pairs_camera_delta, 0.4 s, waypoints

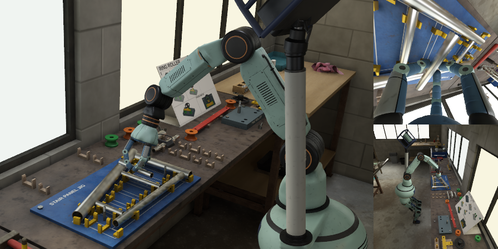R -176 145 1663, -33 95 0, -51 -17 -85, 17, tips 0 -21 147, 10 9 144, -10 9 144. Base. Camera 1707, 7 -92 -38

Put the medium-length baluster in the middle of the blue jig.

position x=-11 y=+42 z=-10 rotation rx=+3.2 ry=-4.9 rz=-4.4 grip=-15 thumb thumb_x=+0 thumb_y=+9 thumb_z=-4 index index_x=-3 index_y=-5 index_z=-2 middle middle_x=+3 middle_y=-5 middle_z=-2 | base forward=+0 left=+0 turn_left=+0.0
